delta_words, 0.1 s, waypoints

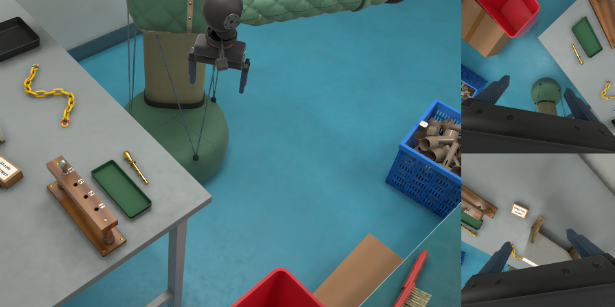R -591 845 846, 0 100 0, -100 0 -4, 110. L 56 839 896, 3 100 1, -98 3 19, 110. Camera 1166, 8 77 63, 99 -10 0

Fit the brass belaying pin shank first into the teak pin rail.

R up 1 away 1 tipaway 0 L left 7 down 5 near 3 cw 5
